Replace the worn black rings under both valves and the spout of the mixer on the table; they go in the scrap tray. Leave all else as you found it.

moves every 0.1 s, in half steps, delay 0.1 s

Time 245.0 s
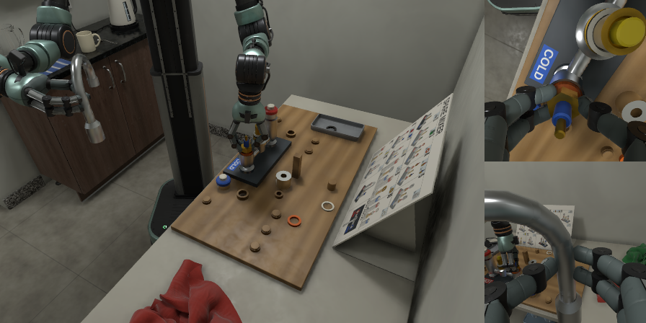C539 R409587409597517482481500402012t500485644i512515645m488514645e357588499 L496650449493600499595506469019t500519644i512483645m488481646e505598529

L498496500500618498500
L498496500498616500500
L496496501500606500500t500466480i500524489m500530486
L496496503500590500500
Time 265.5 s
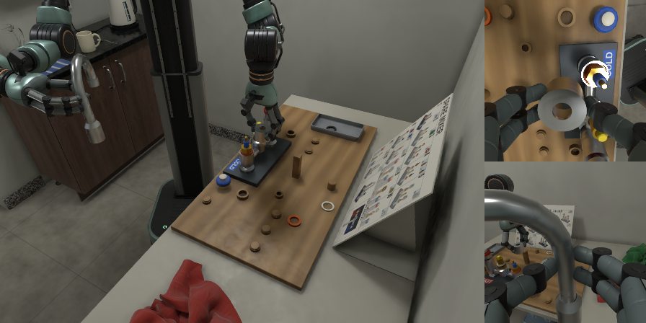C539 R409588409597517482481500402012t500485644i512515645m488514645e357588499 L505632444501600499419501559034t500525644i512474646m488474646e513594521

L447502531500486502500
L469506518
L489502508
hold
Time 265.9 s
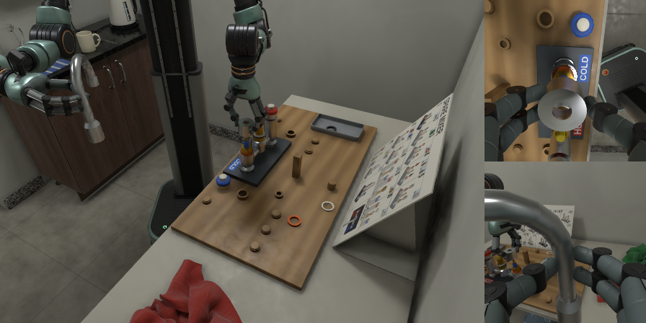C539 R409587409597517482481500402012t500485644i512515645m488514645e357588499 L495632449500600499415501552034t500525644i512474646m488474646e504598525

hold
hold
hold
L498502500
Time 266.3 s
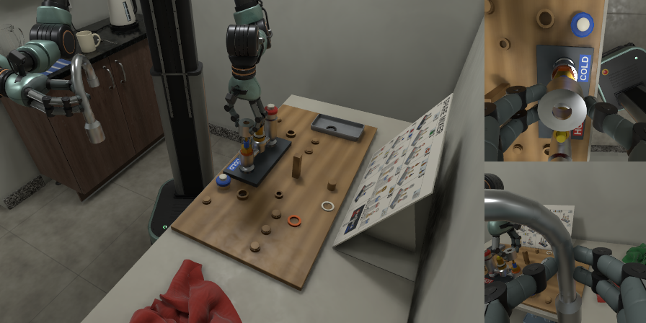C539 R409588409597517482481500402012t500485644i512515645m488514645e357588499 L496632449500600499415500552034t500525644i512474646m488474646e504598525

L498512498
L498530500
L500546502
L500556502
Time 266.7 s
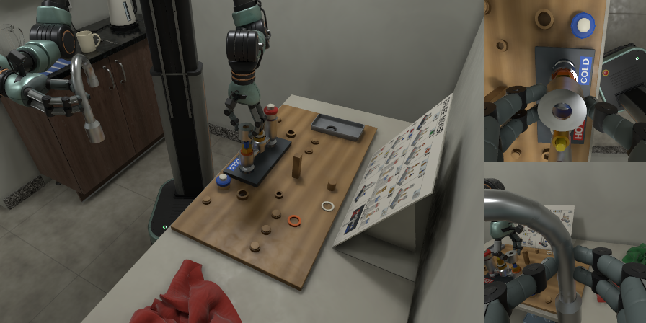C539 R409588409597517482481500402012t500485644i512515645m488514645e357588499 L495637448500600499415500552034t500525644i512474646m488474646e503598525

L500556502
L501544504
L499530504
L498512502
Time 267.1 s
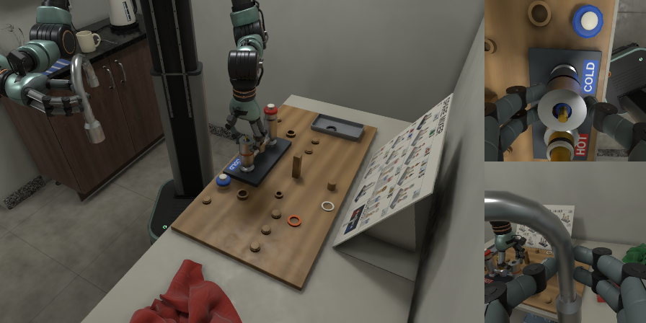C539 R409588409597517482481500402012t500485644i512515645m488514645e357588499 L495647449500600500415500552034t500525644i512474646m488474646e501599528

hold
L500500502
hold
Lt500471487i500524491m500525491
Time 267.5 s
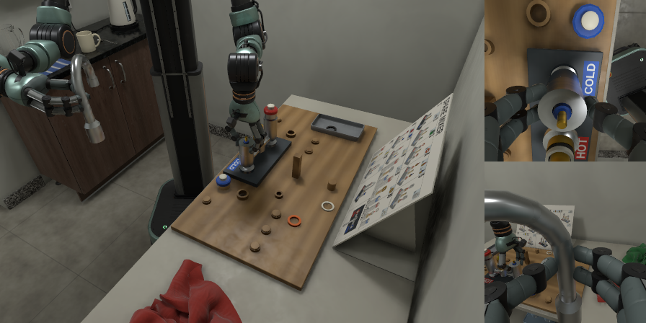C539 R409587409597517482481500402012t500485644i512515645m488514645e357588499 L495648448500600499415501552034t500525644i512474646m488474646e500599528

L500498502t500490497i500509498m500509498
Lt500501500i500499500m500499500
L500496502t500502500i500498500m500498500
L500492502t500502500i500497500m500497500
L500478502t500503500i500496500m500496500
L498464500t500507500i500494500m500494500
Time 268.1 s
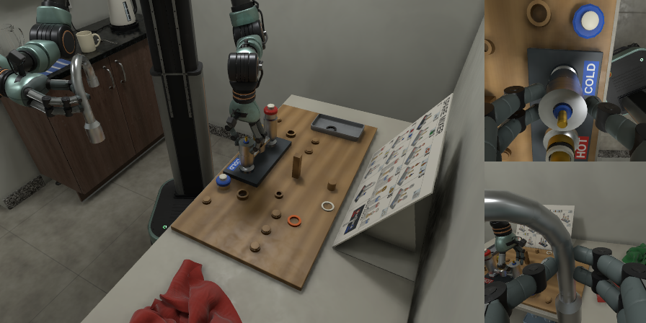C539 R409588409597517482481500402012t500485644i512515645m488514645e357588499 L495648448500600499415500552039t500528645i512472646m488471646e500599528

L491452495m500496500
L479450485502498500500
L458470469
L444498457t500501501
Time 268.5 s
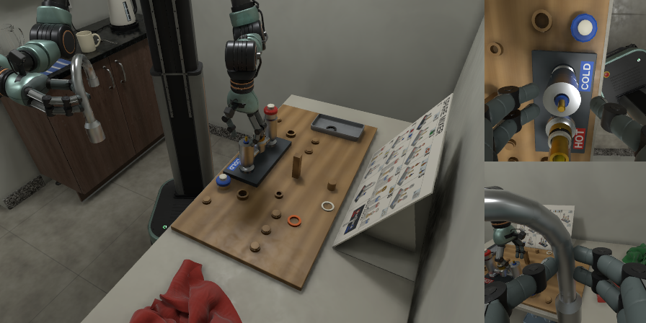C539 R409587409597517482481500402012t500485644i512515645m488514645e357588499 L493638446500600500414500551051t500534645i512466646m488467646e496599522

L446532458
L460562470
L470580477498498500500
L474582480
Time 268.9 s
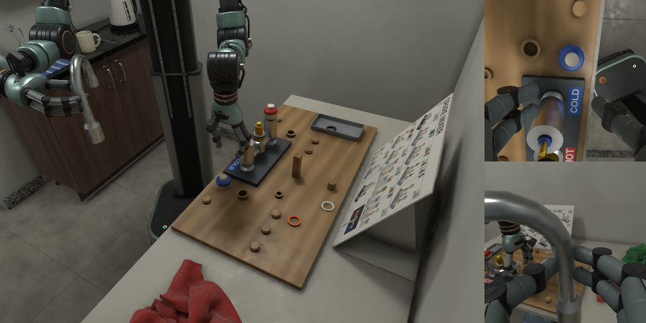C539 R409588409597517482481500402012t500485644i512515645m488514645e357588499 L483645438500600501414500551052t500535646i512466646m488466646e487599517

L477568484
L482548487
L491526493
hold
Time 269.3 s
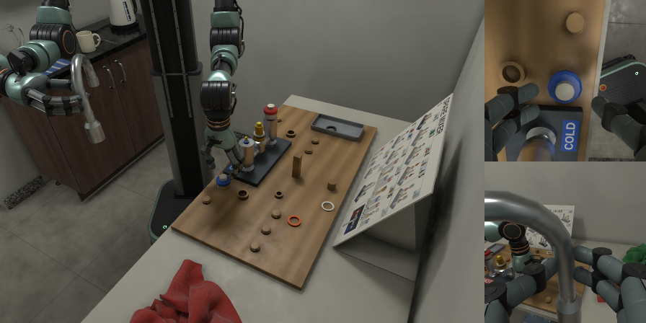C539 R409588409597517482481500402012t500485644i512515645m488514645e357588499 L478660434500600500414500551052t500535646i512466646m488466646e481598514

hold
hold
hold
L501504504
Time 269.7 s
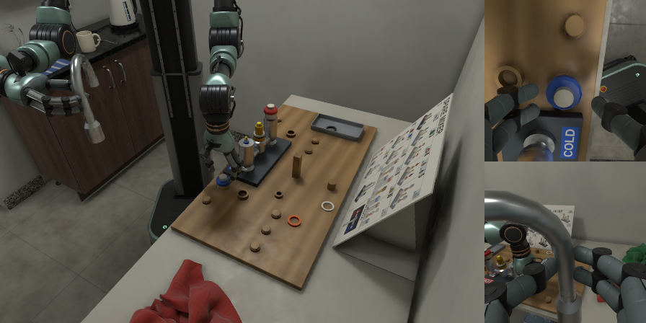C539 R409587409597517482481500402012t500485644i512515645m488514645e357588499 L478661434500600500414500551052t500535646i512466646m488466646e481598514

L501510504
L501518504
L501522504
L500524502
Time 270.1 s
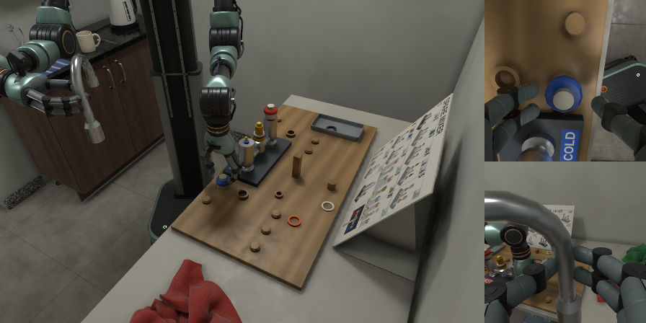C539 R409588409597517482481500402012t500485644i512515645m488514645e357588499 L478664434500600500414500551052t500535646i512466646m488466646e481598514

L500522502
L500512502
hold
hold
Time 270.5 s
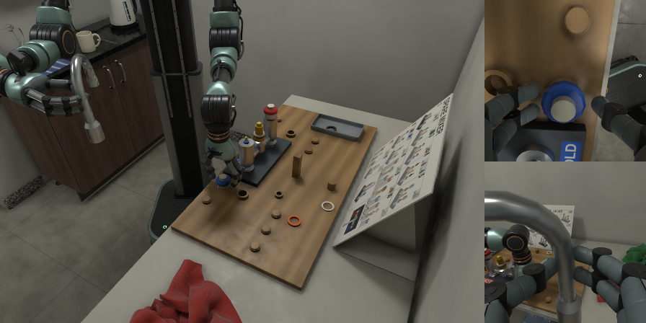C539 R409588409597517482481500402012t500485644i512515645m488514645e357588499 L478668434500600500414500551052t500535646i512466646m488466646e481598514

Lt500496500i500504501m500504501
Lt500488500i500511501m500512501
Lt500488500i500512500m500512500
Lt500498500i500501500m500501500
Lt500489496i500507497m500508497
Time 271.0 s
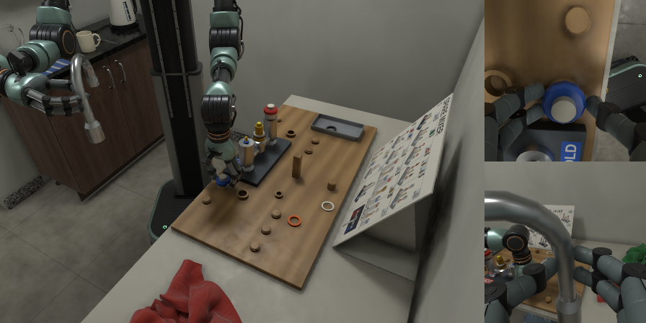C539 R409588409597517482481500402012t500485644i512515645m488514645e357588499 L478668434500600500414500551038t500528646i512473647m488473647e481598514

Lt500473489i500519493m500520493
Lt500461480i500531488m500531487
Lt500463480i500530488
L500494502t500462480i500532488m500532487
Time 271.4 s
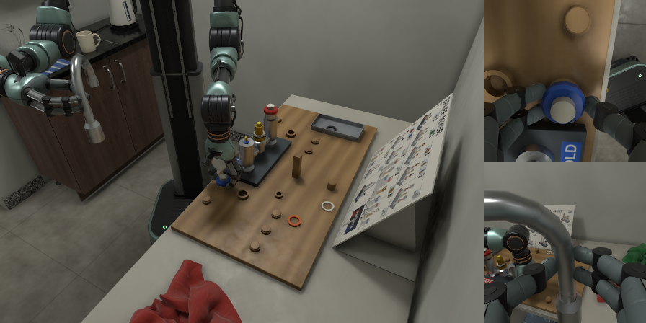C539 R409588409597517482481500402012t500485644i512515645m488514645e357588499 L478668434500600500414500551035t500525645i512473646m488474646e481598514

L501478504
L503456506t500464481i500533487
L510430510
L519412517
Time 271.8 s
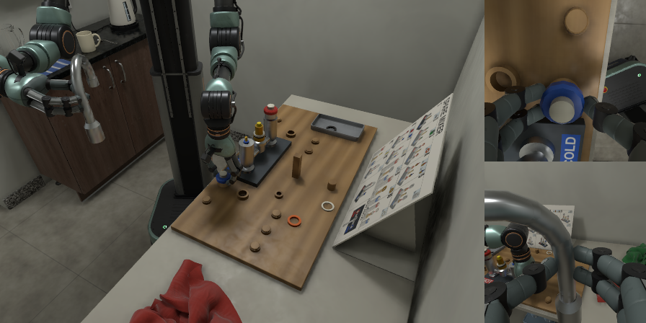C539 R409588409597517482481500402012t500485644i512515645m488514645e357588499 L478664434500600500414500551034t500525644i512473646m488474646e482598515

L524400520
L524398522
L526402524
L531406525500502500500
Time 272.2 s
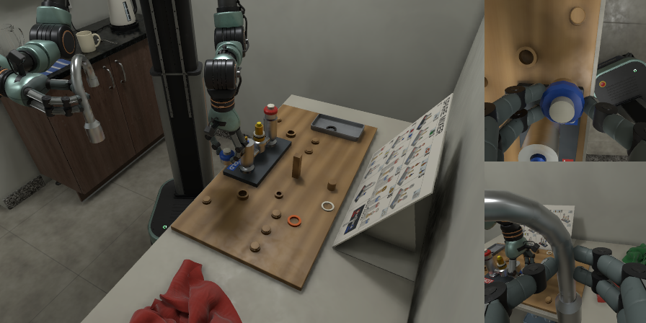C539 R409587409597517482481500402012t500485644i512515645m488514645e357588499 L483645438500600499414500551034t500525644i512473646m488474646e486599517

L536432532496502501500
L541460538494502499500
L543490539500500500500
L540504534506500499500
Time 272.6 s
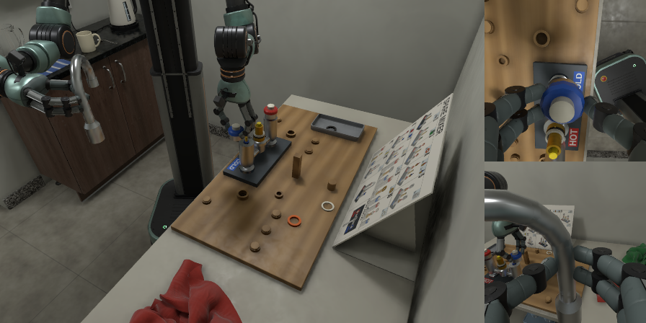C539 R409588409597517482481500402012t500485644i512515645m488514645e357588499 L490630444500600497414502552034t500525644i512473646m488474646e496599521

L526506520
hold
L498500502502500500500
hold
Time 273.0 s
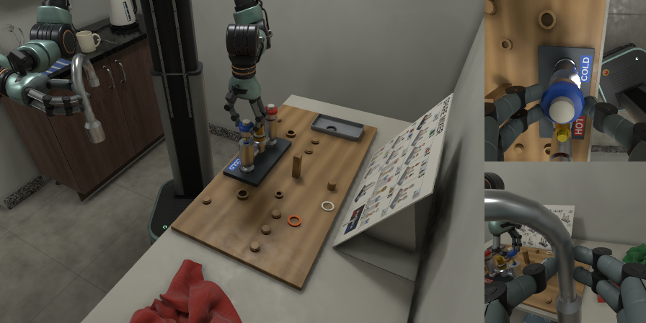C539 R409587409597517482481500402012t500485644i512515645m488514645e357588499 L496631448500600499414501552034t500525644i512473646m488474646e504598524

hold
L501502504
L501510506
L499522504
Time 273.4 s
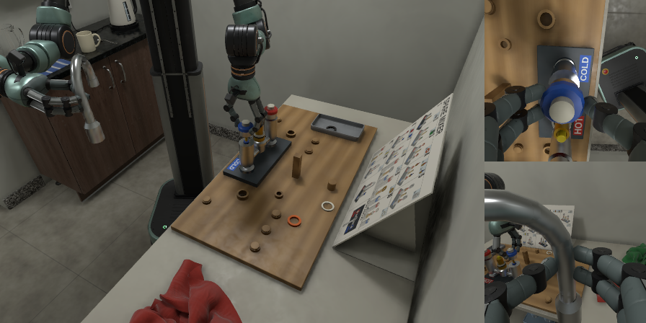C539 R409587409597517482481500402012t500485644i512515645m488514645e357588499 L496632449501600500414500552034t500525644i512473646m488474646e503598525

L498528502
L498528502
L498526502
L501526504
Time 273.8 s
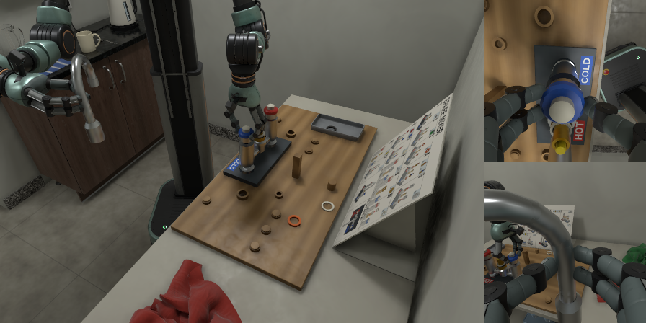C539 R409588409597517482481500402012t500485644i512515645m488514645e357588499 L495637449500600500414500552034t500525644i512473646m488474646e502599526

L501530504
L501530504t500463481i500532488
hold
L500528502
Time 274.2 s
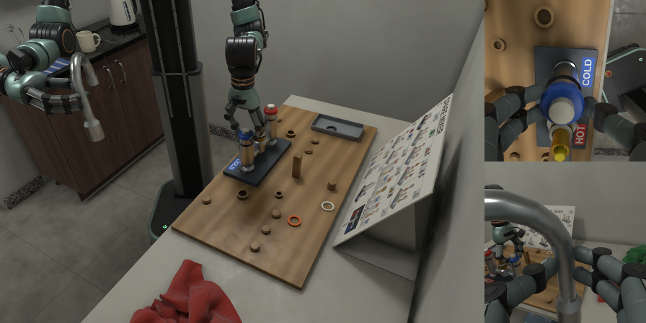C539 R408587410597517482481500402012t500485644i512515645m488514645e357587499 L495639449501600498414502552034t500524644i512473646m488474646e501599526

hold
L500526502
L500518502
L500510502
L500502502
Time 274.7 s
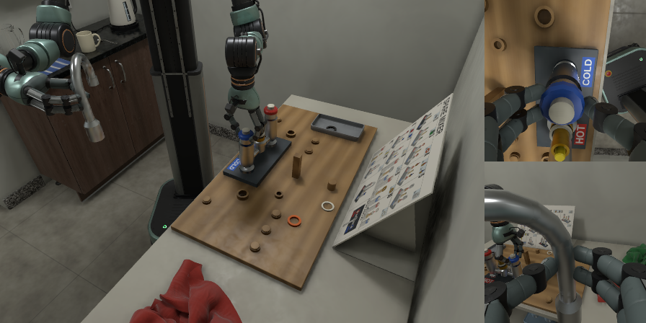C539 R409587410597517482481500402012t500485644i512515645m488514645e357588499 L495639449501600499414502552034t500524644i512473646m488474646e501599526

L500494502
L500494502
hold
hold
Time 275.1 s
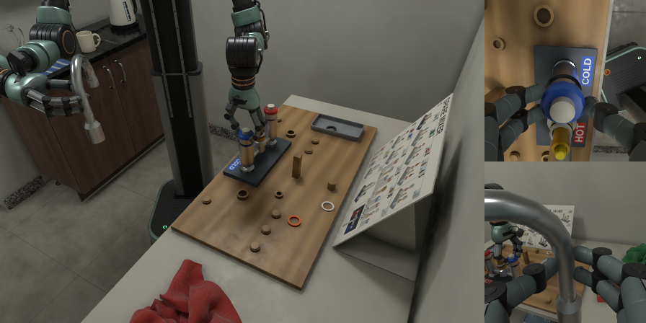C539 R409588409597517482481500402012t500485644i512515645m488514645e357588499 L495639449501600500414501552034t500525644i512473646m488474646e502599526

L498494502t500480492i500517495m500517495
L498492502t500501500i500501500m500501500
L498492502500500502500t500502500i500499500m500499500
L498488502t500502500i500498500m500497500
L498472502t500502500i500497500m500497500
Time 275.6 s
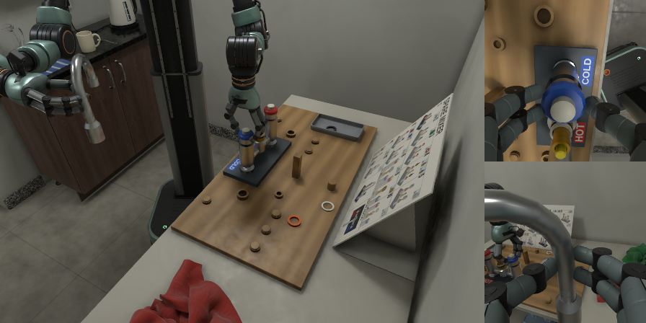C539 R409588409597517482481500402012t500485644i512515645m488514645e357588499 L496638449500600500414500552038t500528645i512472646m488473647e502599526

L501458508t500505500i500495500m500495500
L515456528498500500500t500506501i500495500m500495500
L531464550496500501500
L548480577498500500500i500498500m500498500
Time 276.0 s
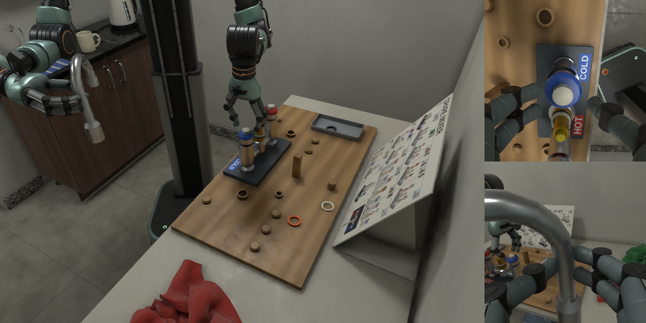C539 R409588409597517482481500402012t500485644i512515645m488514645e357588499 L497630452500600499414501552048t500533645i512467646m488467647e511596530

L554492590502500500500t500502500
L549500587
L543502576
L538506567
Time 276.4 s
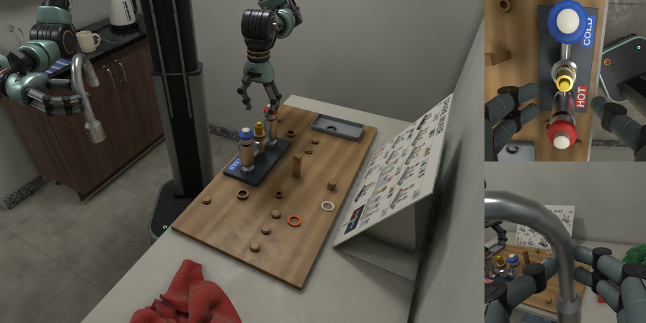C539 R409587410597517482481500402012t500485644i512515645m488514645e357588499 L507629467500600499414501552051t500535645i512466646m488466646e532585542

L532508557
L529508550
L515504530
L504500511
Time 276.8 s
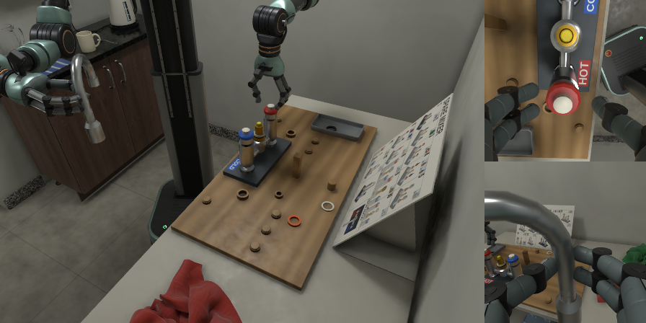C539 R409587409597517482481500402012t500485644i512515645m488514645e357588499 L514631479500600499414501552052t500535645i512466646m488466646e554557547

hold
L498496502502500500500
hold
L501498504
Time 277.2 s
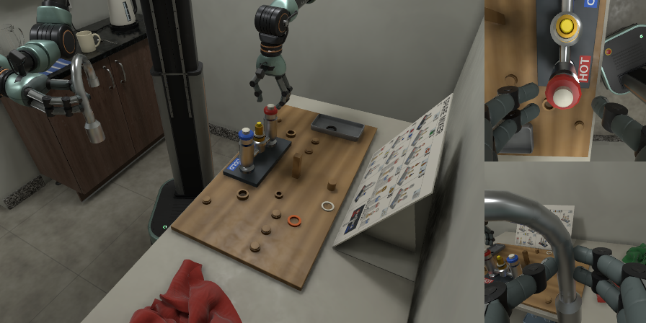C539 R409587409597517482481500402012t500485644i512515645m488514645e357588499 L515631480500600500414500552052t500535645i512466646m488466646e556554546

hold
hold
L500504502
L500510502
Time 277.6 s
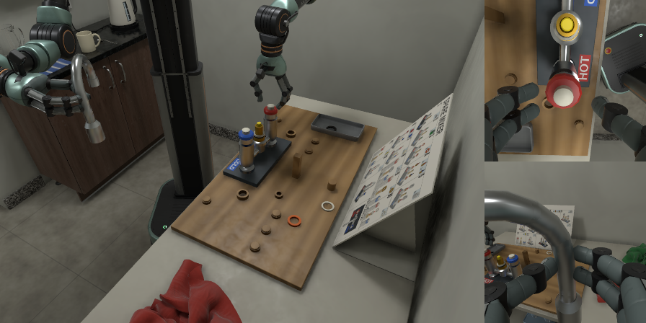C539 R409587409597517482481500402012t500485644i512515645m488514645e357588499 L515631481500600500414500552052t500535645i512466646m488466646e556554546

L500516502
L498520502
L499524504
L499522504
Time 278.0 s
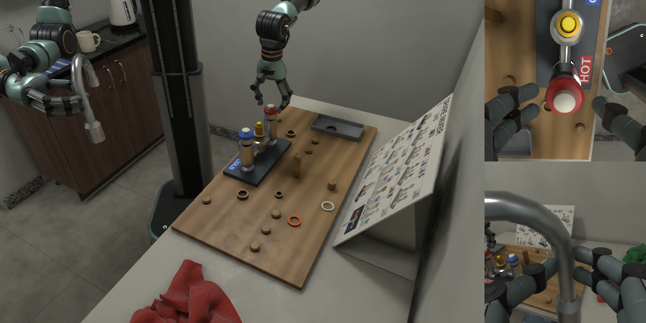C539 R409587409597517482481500402012t500485644i512515645m488514645e357588499 L515635480500600500414500552052t500535645i512466646m488466646e552561549

L498512502
hold
hold
hold
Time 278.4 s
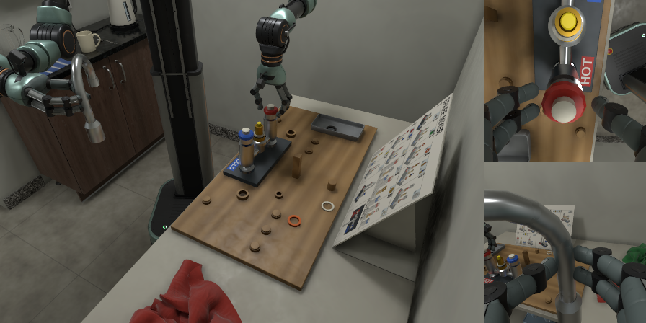C539 R409588409597517482481500402012t500485644i512515645m488514645e357588499 L515638480500600500414500552052t500535645i512466646m488466646e548566552

Lt500492500i500508500m500508500
Lt500488500i500512500m500512500
Lt500488500i500512500m500512500
Lt500496499i500502499m500503499
Lt500482494i500512496m500513496
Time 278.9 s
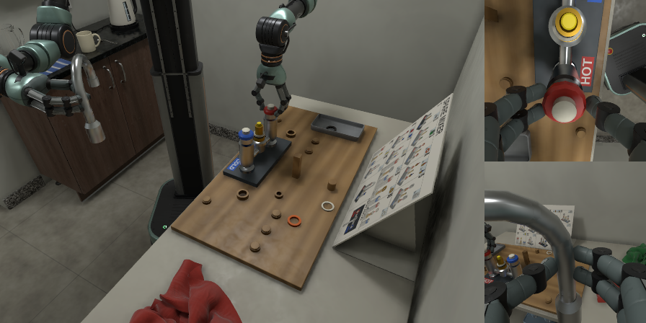C539 R409587409597517482481500402012t500485644i512515645m488514645e357588499 L515638480500600500414500552038t500528646i512473647m488473647e548566552

Lt500468485i500524491m500524490
Lt500462480i500530488m500530487
Li500529489m500530488
Ri500472486m500471484 L500490502t500462480i500531488m500532487
L500476502
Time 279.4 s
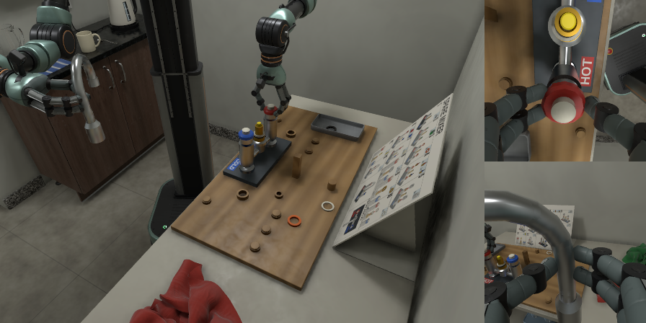C539 R409588409597517482481500402012t500485644i512515645m488514645e357588499 L515638481500600500414500552034t500526645i512474646m488474646e548566552

L498464502
L499460504
L499472504
hold
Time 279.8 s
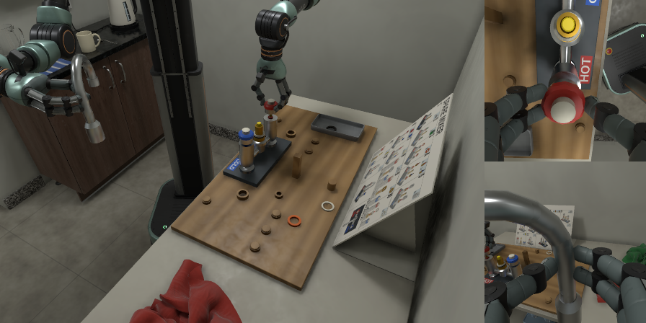C539 R409587409597517482481500402012t500485644i512515645m488514645e357588499 L515633480500600500414500552034t500526644i512475646m488474646e554558548

L498494502
hold
hold
L518492487
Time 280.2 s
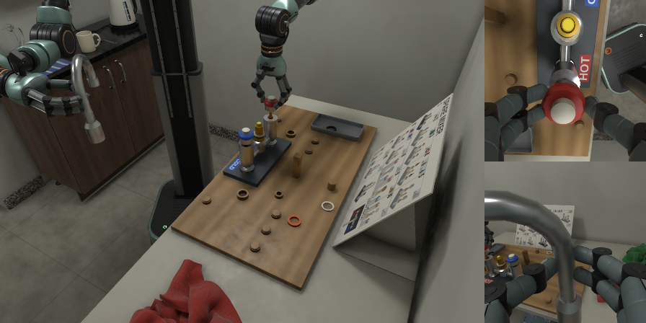C539 R409588409597517482481500402012t500485644i512515645m488514645e357588499 L515631480500600500414500552034t500525644i512475646m488474646e555554547

L537490469
L547506457
L547530457498500500500
L544558462
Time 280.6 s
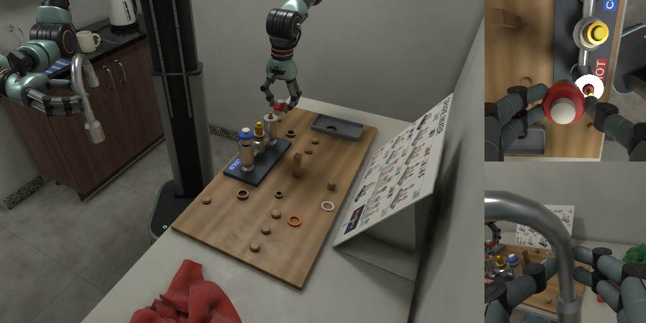C539 R409588409597517482481500402012t500485644i512515645m488514645e357588499 L523632473500600500414500552034t500525644i512475646m488474646e556554544

L544578462
L539590465
L535594468
L530594473
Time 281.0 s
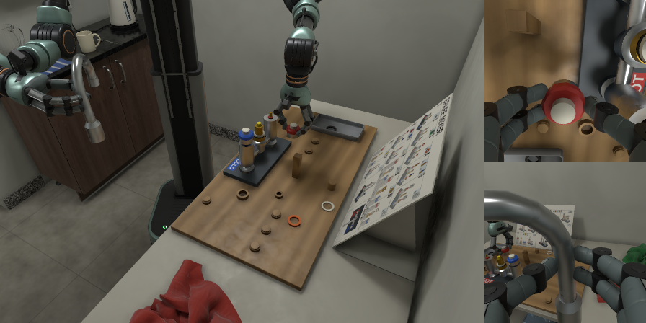C539 R409587409597517482481500402012t500485644i512515645m488514645e357588499 L533652464499600500414499552034t500525644i512475646m488474646e539579543

L525588478
L514568487
L505546495
L502522502
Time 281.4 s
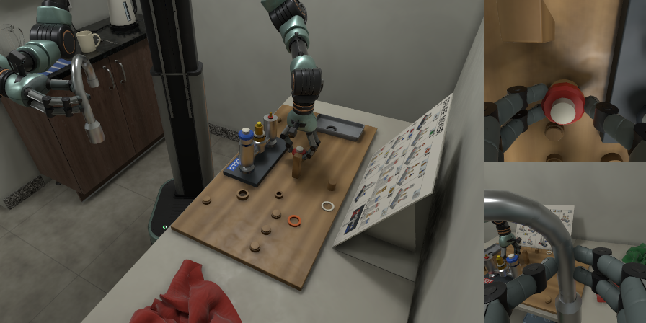C539 R409588409597517482481500402012t500485644i512515645m488514645e357588499 L537666460499600500414500552034t500525644i512475646m488474646e531586538

hold
L498498502
hold
Lt500471487i500523492m500524492
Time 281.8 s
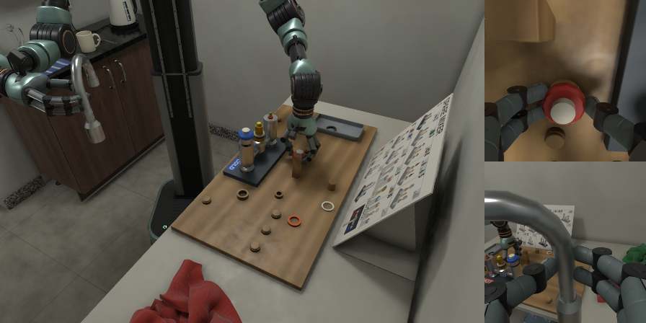C539 R409587409597517482481500402012t500485644i512515645m488514645e357588499 L537668461500600500414500552034t500526644i512475646m488474646e529587537

Lt500489497i500508498m500509498
L498496502t500501500i500499500m500499500
L498494502t500502500i500498500m500498500
L500490502t500503500i500497500m500497500
L500476502t500503500i500497500m500496500
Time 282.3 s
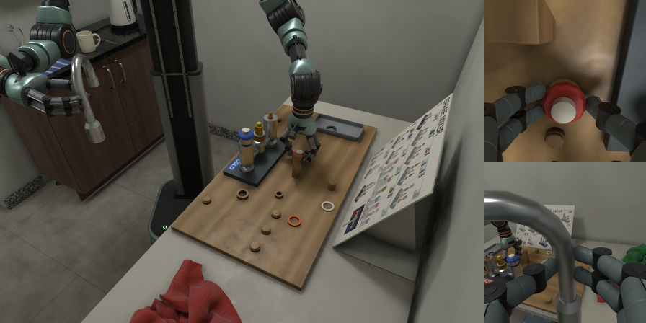C539 R409588409597517482481500402012t500485644i512515645m488514645e357588499 L537668460500600499414500552040t500529645i512472646m488471646e529587537

L497456505t500506500i500493500m500494500
L488428514i500495500m500496500
L478408524m500497500
L467400532
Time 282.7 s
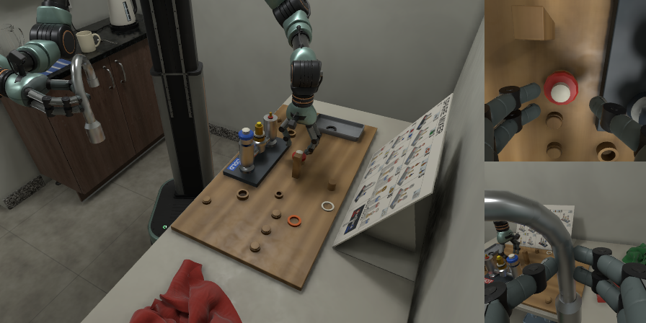C539 R409588409597517482481500402012t500485644i512515645m488514645e357588499 L535657462500600499414501552049t500534645i512467646m488467646e534583540

L462402537t500501501
L458408540
L454420542
L444458552
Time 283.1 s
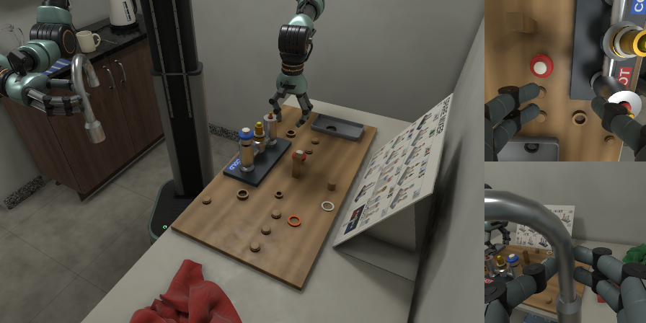C539 R409587409597517482481500402012t500485644i512515645m488514645e357588499 L526636470501600499414501552051t500535646i512467646m488466646e552562545

L437494559
L446524552
L465534534
L481526518
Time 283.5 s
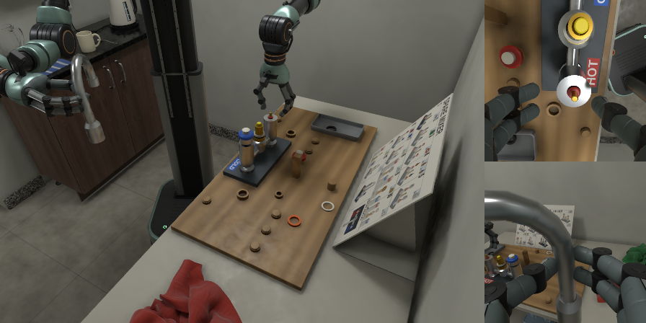C539 R409587409597517482481500402012t500485644i512515645m488514645e357588499 L516639480500600499414501552051t500535646i512467646m488466646e549565552

hold
hold
hold
L500514502
